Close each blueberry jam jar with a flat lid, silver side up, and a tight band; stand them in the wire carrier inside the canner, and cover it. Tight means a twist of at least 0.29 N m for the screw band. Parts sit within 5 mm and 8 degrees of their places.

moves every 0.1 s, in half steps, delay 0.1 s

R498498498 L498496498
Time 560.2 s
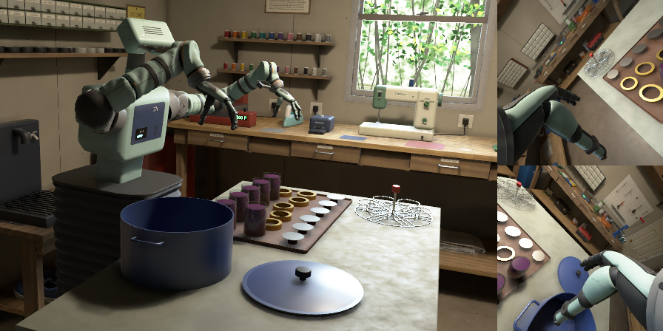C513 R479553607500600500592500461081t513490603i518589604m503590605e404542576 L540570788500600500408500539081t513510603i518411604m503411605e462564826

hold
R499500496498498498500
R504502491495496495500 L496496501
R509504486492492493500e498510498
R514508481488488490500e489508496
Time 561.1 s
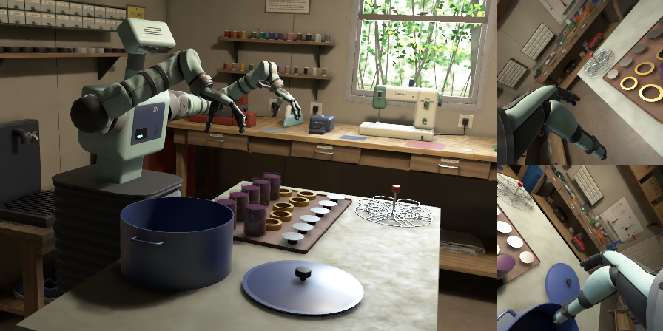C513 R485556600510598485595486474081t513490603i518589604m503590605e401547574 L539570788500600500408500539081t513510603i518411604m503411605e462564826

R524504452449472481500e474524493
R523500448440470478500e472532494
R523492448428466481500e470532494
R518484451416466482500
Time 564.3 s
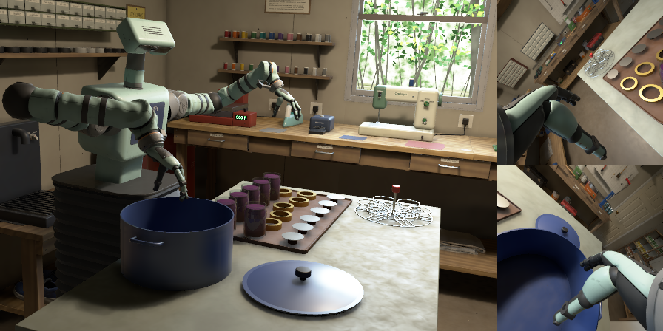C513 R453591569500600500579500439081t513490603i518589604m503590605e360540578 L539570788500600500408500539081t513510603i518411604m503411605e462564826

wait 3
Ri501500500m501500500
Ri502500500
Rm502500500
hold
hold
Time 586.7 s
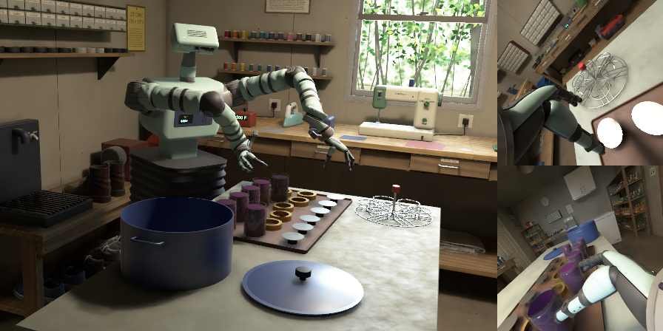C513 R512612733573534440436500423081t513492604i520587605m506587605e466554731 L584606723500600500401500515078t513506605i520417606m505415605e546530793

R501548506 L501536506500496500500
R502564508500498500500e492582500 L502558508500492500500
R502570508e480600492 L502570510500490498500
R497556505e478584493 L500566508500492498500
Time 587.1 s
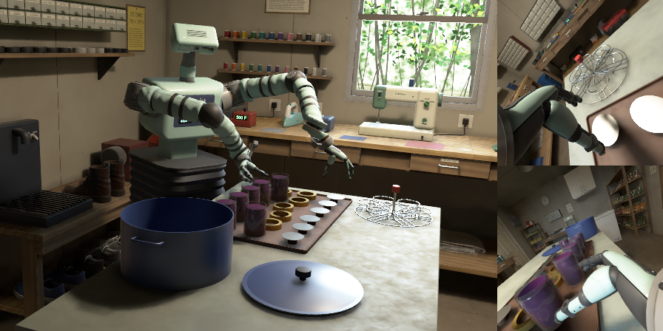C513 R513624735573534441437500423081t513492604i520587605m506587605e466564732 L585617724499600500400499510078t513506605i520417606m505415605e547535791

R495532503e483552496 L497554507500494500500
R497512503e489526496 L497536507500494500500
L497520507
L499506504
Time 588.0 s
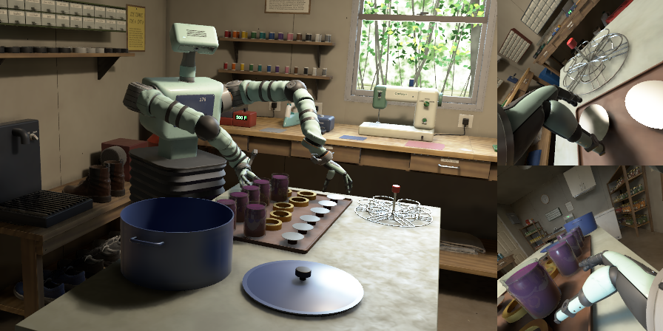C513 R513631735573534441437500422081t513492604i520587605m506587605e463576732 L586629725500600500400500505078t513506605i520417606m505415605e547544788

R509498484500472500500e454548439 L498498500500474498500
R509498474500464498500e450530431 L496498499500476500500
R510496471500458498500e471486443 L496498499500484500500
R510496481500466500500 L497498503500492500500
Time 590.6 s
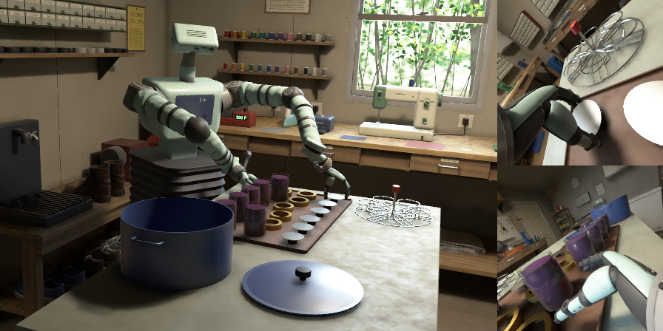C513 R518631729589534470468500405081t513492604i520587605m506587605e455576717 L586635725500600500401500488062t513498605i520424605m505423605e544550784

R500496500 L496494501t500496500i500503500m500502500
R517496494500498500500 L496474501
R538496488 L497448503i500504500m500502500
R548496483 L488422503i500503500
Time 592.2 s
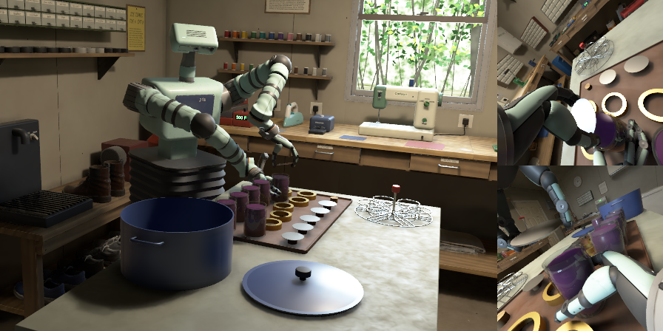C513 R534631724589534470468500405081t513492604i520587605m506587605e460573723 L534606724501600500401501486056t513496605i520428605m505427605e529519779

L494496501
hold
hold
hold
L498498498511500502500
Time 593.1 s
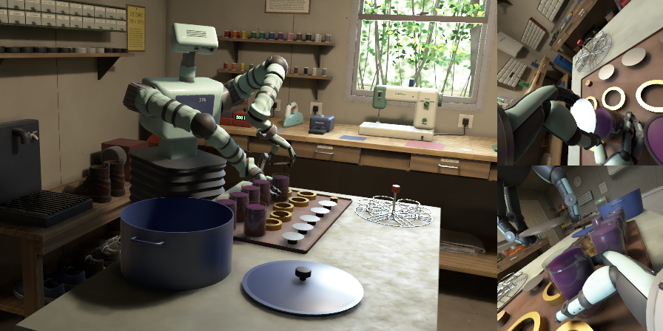C513 R534631724589534470468500405081t513492604i520587605m506587605e460573723 L533606723498599513401500486056t513496605i520428605m505427605e524521775

L498496498511500502500
Ri500501499
Ri500502499 L498498502502500500500
hold
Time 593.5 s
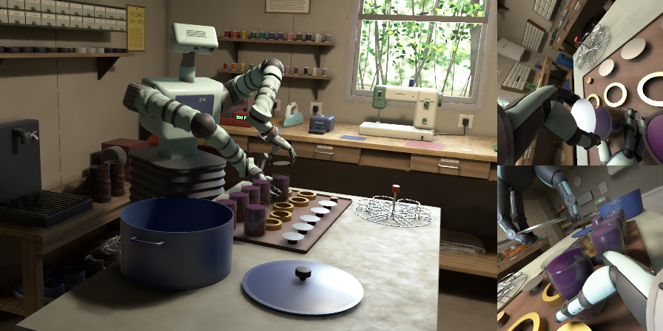C513 R534631723589534470468500405081t513492604i520585606m506587605e460573723 L533605722497597523401500486056t513496605i520428605m505427605e521523772

Ri500503498
Ri500503498
Ri500504498 L498496502
Ri501504498
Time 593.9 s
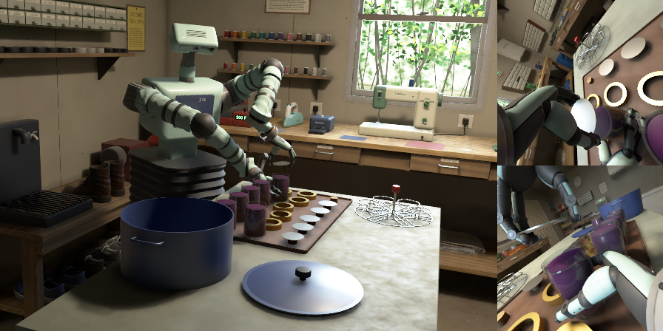C513 R534631723589534470468500405081t513492604i520586605m506587605e460573723 L533605722497597524401500486056t513496605i520428605m505427605e521523772

Ri501504498
Ri501504497
Ri501505497
Ri500503498 L500498502
Ri500499501
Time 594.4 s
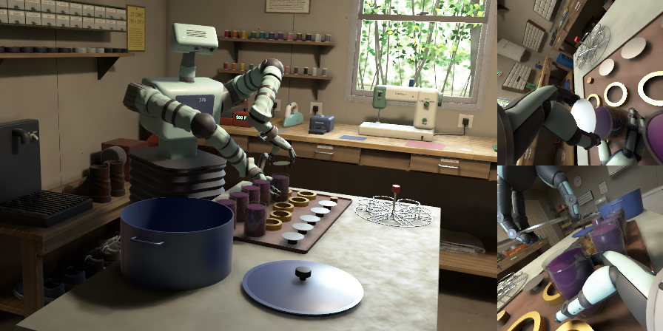C513 R534631724589534470468500405081t513492604i520590603m506587605e460573723 L533605722497597524401500486056t513496605i520428605m505427605e521523772

Ri499496502
Ri500497502
hold
hold
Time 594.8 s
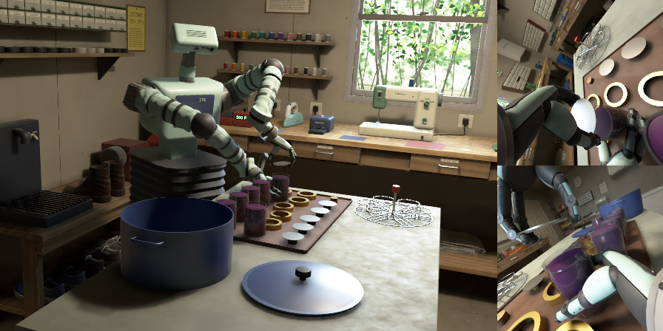C513 R534631724589534470468500405081t513492604i520588605m506587605e460573723 L533606722497597524401500486056t513496605i520428605m505427605e521523772

L507478503500504500500
L517464502500512502500
L542486505500530502500
L571518505501546504500
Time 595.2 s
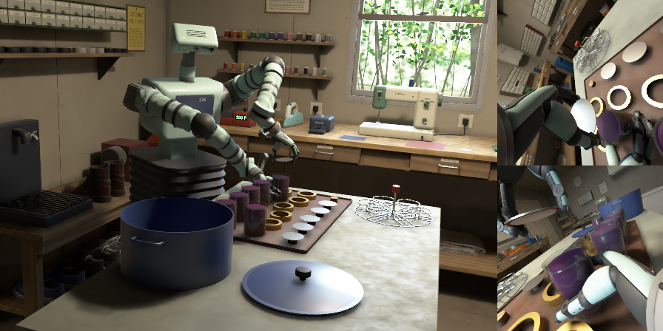C513 R534631724589534470468500405081t513492604i520588605m506587605e460573723 L536602723498597524400499494056t513496605i520428605m505427605e522520774

L585542506501554506500
L590556507503558505500
L592560507503560503500
L592560507501562504500
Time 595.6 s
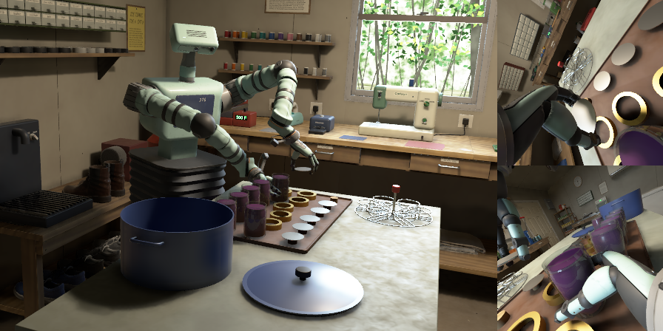C513 R534631724589534470468500405081t513492604i520588605m506587605e460573723 L556612724504596526406495535056t513496605i520428605m505427605e534524782

L588560507501560504500
Ri499499500 L588558509502558502500
L579550507502552502500
L562540505500542502500
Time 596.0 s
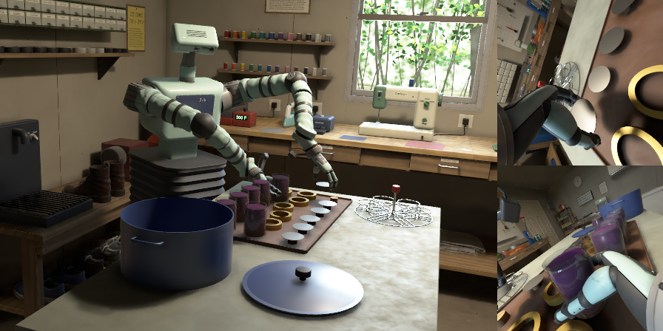C513 R534631724589534470468500405081t513492604i520587605m506587605e460573723 L576626725513596525431491572056t513496605i520428605m505427605e547535791

L542526505500530500500
Ri501501500 L523514503500518498500
L510504500
hold
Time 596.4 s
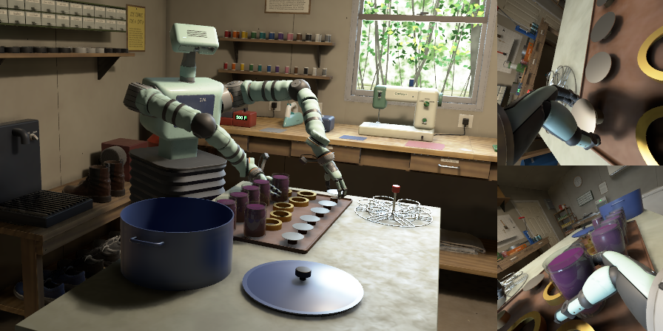C513 R534631724589534470468500405081t513492604i520587605m506587605e460573723 L585631726517596523447490584056t513496605i520428605m505427605e551543795

Ri500499500
hold
hold
L497496503500502500500
hold
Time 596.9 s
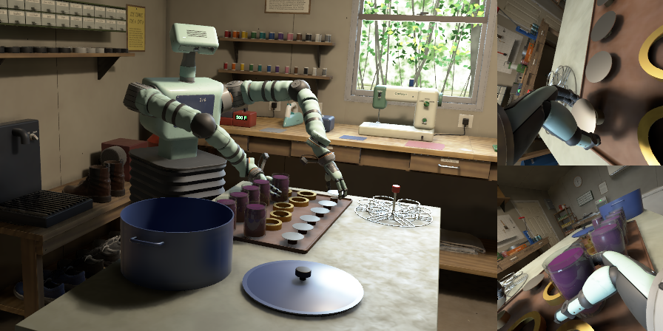C513 R534631724589534470468500405081t513492604i520587605m506587605e460573723 L585632726518596522447490584056t513496605i520428605m505427605e551543795

L496496501
hold
hold
L494496499
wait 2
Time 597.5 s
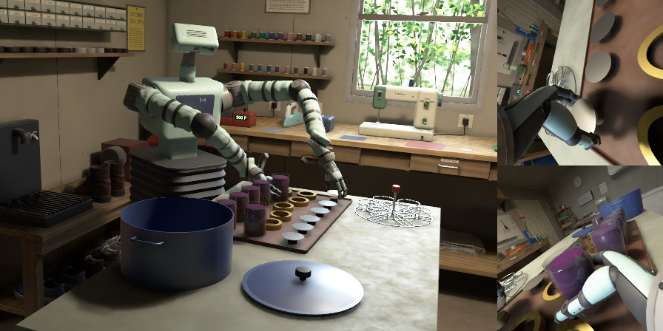C513 R534631724589534470468500405081t513492604i520587605m506587605e460573723 L585632726518596522447490584056t513496605i520428605m505427605e551543795

L496496501
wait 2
L492504502
L486510503
L488510503
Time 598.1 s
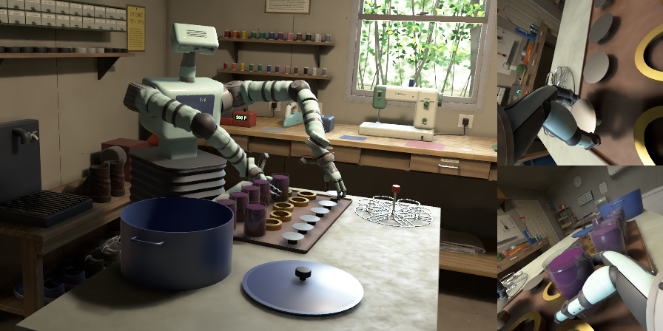C513 R534631724589534470468500405081t513492604i520587605m506587605e460573723 L584633726518596522447490584056t513496605i520428605m505427605e551544794

L492508502
L496506501t500499500
L496506501t500501500i500499500m500499500
Lt500502500i500498500m500498500
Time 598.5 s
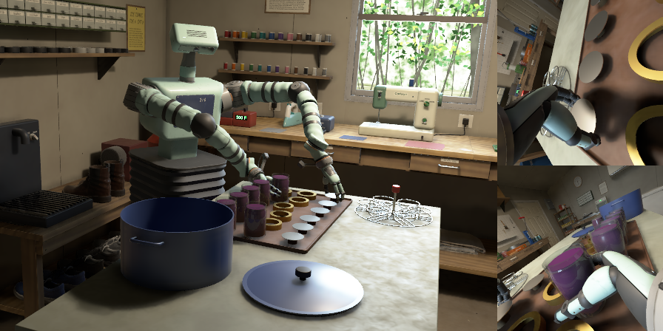C513 R534631724589534470468500405081t513492604i520587605m506587605e460573723 L583635726518596522447490584056t513496605i520428605m505427605e551545794

Lt500503500i500497500m500497500
Lt500503500i500497500m500497500
Lt500507500i500492500m500493500
Lt500511499i500490500m500489500
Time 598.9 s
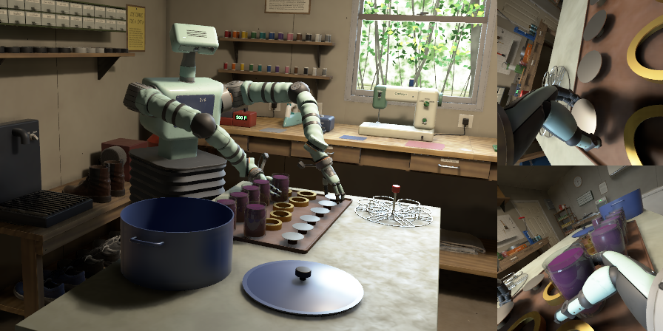C513 R534631724589534470468500405081t513492604i520587605m506587605e460573723 L583636726518596522447490584062t513499605i520424605m505424605e551546794

Lt500508499
hold
L496492501t500501500i500497500
L496476501500496500500
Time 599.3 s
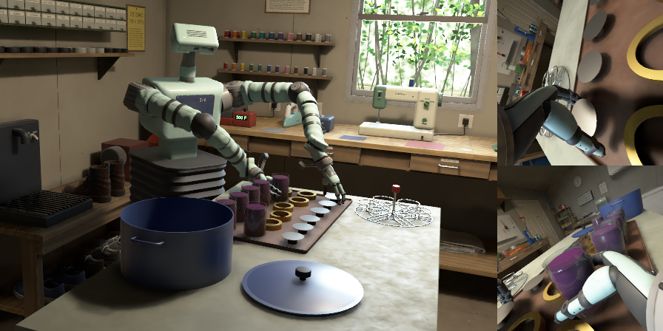C513 R534631724589534470468500405081t513492604i520587605m506587605e460573723 L583635726518596522447490584081t512508604i520415605m505414605e551546794

L498462500497492503500
L498462502489476506500
L503468503484458510500
L503484503480448511500
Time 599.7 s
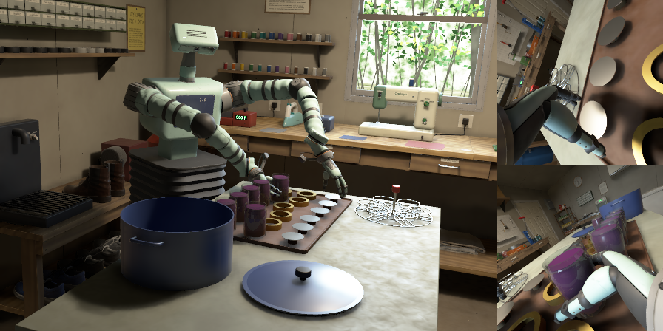C513 R534631724589534470468500405081t513492604i520587605m506587605e460573723 L583629726511598519436493577081t512508604i520413605m505413605e551542795

L502496502477444509500
L500502502479452507500
L498502502482464502500
L498498502488474501500
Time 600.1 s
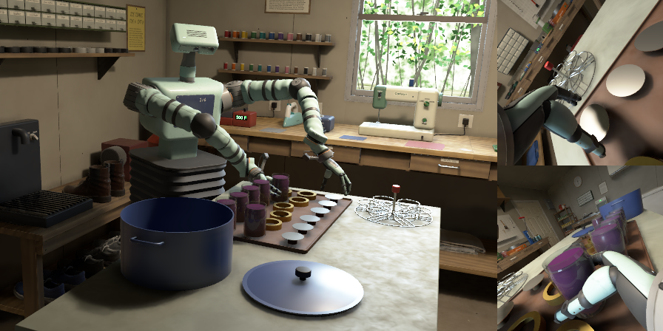C513 R534631724589534470468500405081t513492604i520587605m506587605e460573723 L584629725500600505412498548081t512508604i520413605m505413605e551542796

L498498502494486501500
L496498501496494501500
L496496501
hold
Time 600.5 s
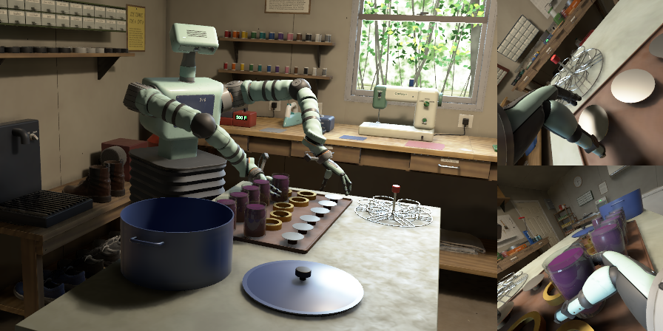C513 R534631724589534470468500405081t513492604i520587605m506587605e460573723 L584629725499600499408499539081t512508604i520413605m505413605e552543796

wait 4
L498496502
hold
L498496500
hold
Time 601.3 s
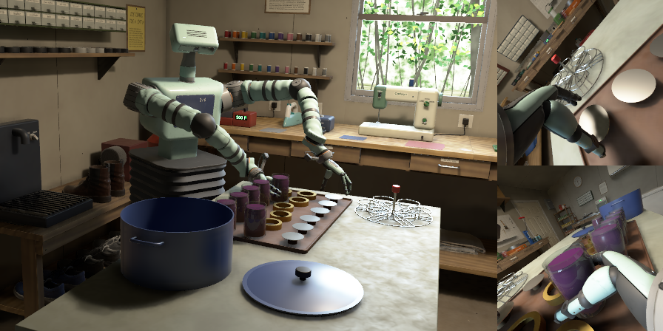C513 R534631724589534470468500405081t513492604i520587605m506587605e460573723 L584629725499600499408500539081t512508604i520413605m505413605e552542796

hold
L496510501
L497524503
L497524503
L496518501t500496500i500502500m500503500
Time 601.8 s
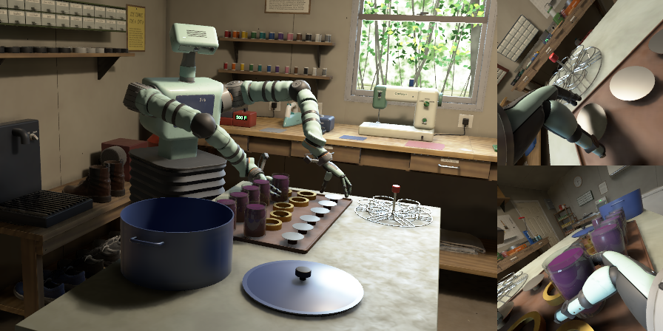C513 R534631724589534470468500405081t513492604i520587605m506587605e460573723 L584632726499600500408499539081t512508604i520413605m505413605e552545796

L496508501t500494500i500508500m500508500
Lt500494500i500511500m500511500
Lt500494500i500505500m500505500
Lm500501500
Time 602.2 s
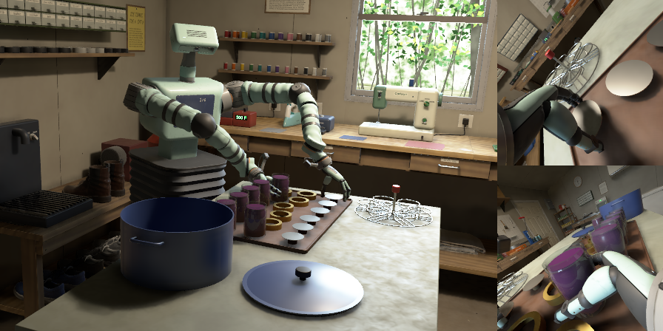C513 R534631724589534470468500405081t513492604i520587605m506587605e460573723 L584635726499600500408499539070t513503604i520421605m505420605e552547795

Lt500494501i500502500m500502500
Lt500497500i500502500
Lt500496500i500501500m500502500
L496492501t500496500i500501500m500501500
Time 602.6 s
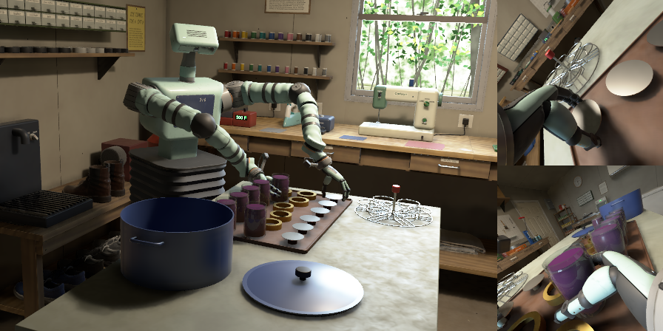C513 R534631724589534470468500405081t513492604i520587605m506587605e460573723 L584635726499600500408500539061t513497605i520423605m505424605e552547795

L496472501t500495500i500502500m500502500
L496450501t500496500i499503500
L488424501502498498500t500497500
L474408502502492500500t500499500i500502500
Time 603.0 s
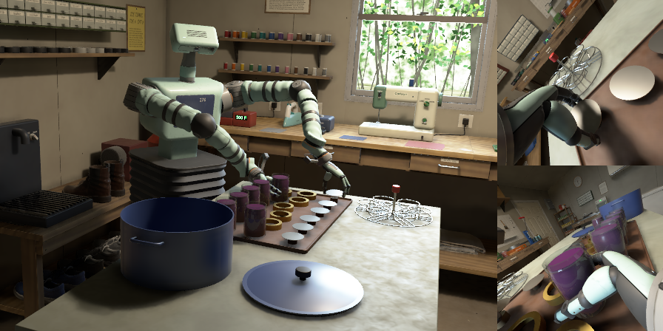C513 R534631724589534470468500405081t513492604i520587605m506587605e460573723 L584630726499600499408500539059t513495604i520423605m505425605e552543796

L442412498500482500500
L409428497500474500500i500501500
L389452496502468502500t500499500
L378470496502464502500
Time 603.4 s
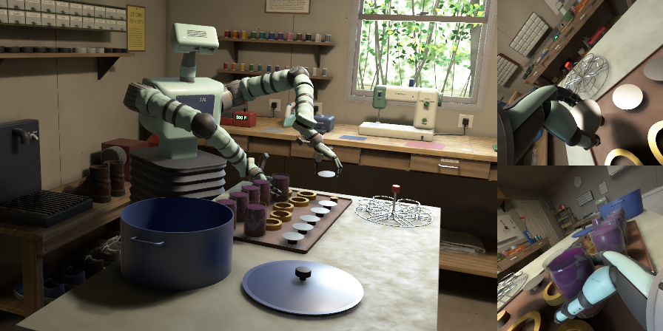C513 R534631724589534470468500405081t513492604i520587605m506587605e460573723 L572612725500600499404500528059t512496604i520423605m505426605e548529796

L378480496502462500500m500499500
L383482497502464500500
L395484498502470502500t501499500
L414488498500476502500
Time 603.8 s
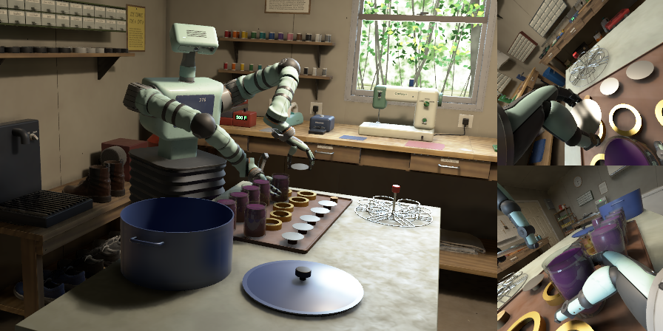C513 R534631724589534470468500405081t513492604i520587605m506587605e460573723 L547607724500600499400500500059t512496604i520423605m505425605e537522786

L440490499500482500500
L465492499502488500500t500499500
L484496501
hold
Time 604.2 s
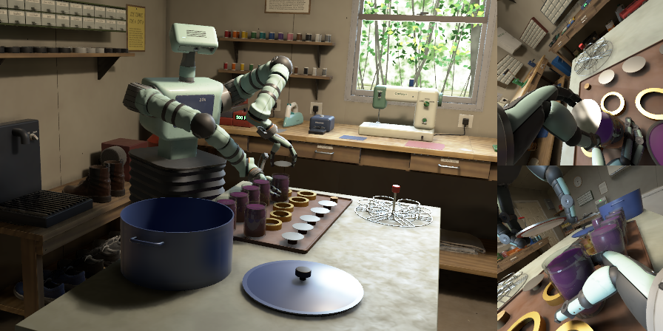C513 R534631724589534470468500405081t513492604i520587605m506587605e460573723 L533605724500600500401500486060t513496604i520423605m505425605e530521780

hold
hold
hold
R500498500 L496518501
R502498498 L496536501
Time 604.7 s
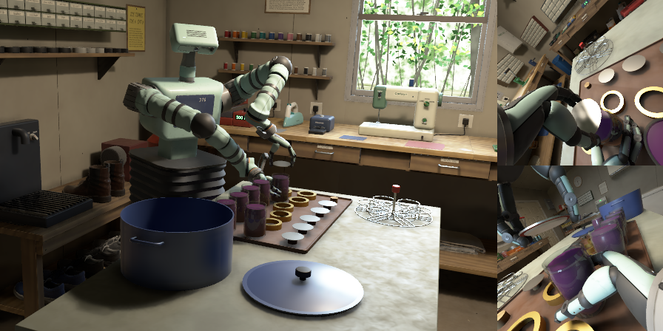C513 R534631724589534470468500405081t513492604i520587605m506587605e460573723 L533605724500600500401500486060t513496604i520423605m505425605e530521779

R502498498 L498538500
L498532500i500501500
L497520503t500499500i500501500
L497510503t500501500i500499500
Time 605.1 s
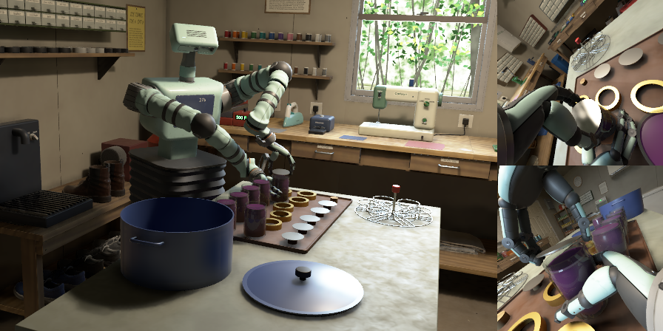C513 R535631723589534470468500405081t513492604i520587605m506587605e460573724 L533614724500600500401500486060t513496604i520423605m505425605e530526777

L496506501t500501500i500498500m500499500
L498500500t500502500i500498500
Lt500503500i500497500m500498500
Rt500504501i500495501m500498500 L498494500t500507500i500495500m500495500
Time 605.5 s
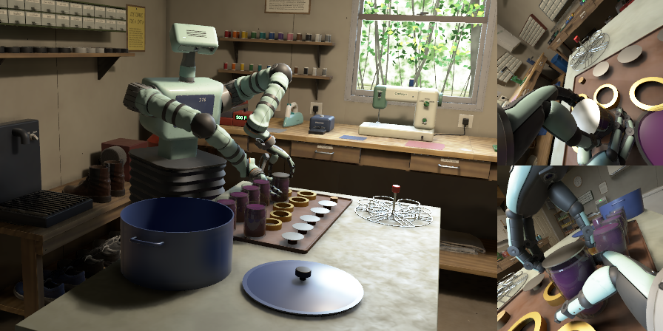C513 R535631723589534470468500405081t513492604i520587605m506587605e460573724 L533616724500600500401500486063t513497604i520421605m505422605e530527776

Rt500507501i500493501m500496500 L496476501t500508500i500495500m500493500
Ri500494500m500495500 L498452502i500496500
Rt500503500i500496500m500495500 L505428505500492500500
Rt500497500i500497500m500495500 L512418508500482500500t500501500i500499500m500498500
